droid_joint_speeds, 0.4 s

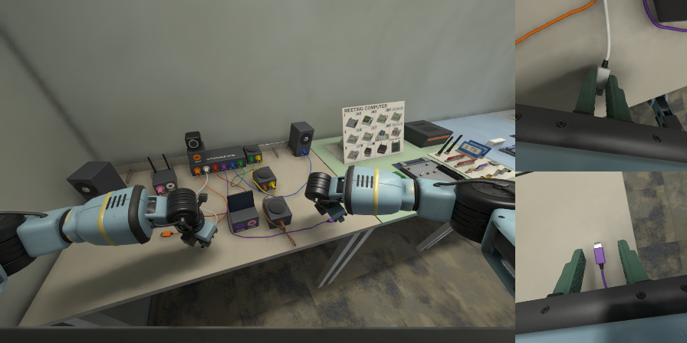R joints 90 34 -105 92 -124 96 137, 499 -291 63, 16 -55 -82, -96 -29 0, 44. L joints 78 44 -89 114 -115 79 50, 397 175 47, 9 -5 -99, -36 -93 1, 14. Torso joints 507. Base. Head 0 40. Camera 112 0 592, 76 0 -64, 0 -100 0

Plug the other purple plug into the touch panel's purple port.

[0.00, 0.00, 0.00, 0.00, 0.00, 0.00, 0.00, 0.60, 0.05, 0.16, -0.04, -0.08, 0.13, -0.14, -0.94, 1.00, 0.000, 0.000, 0.000, 0.000, 0.00, 0.00]
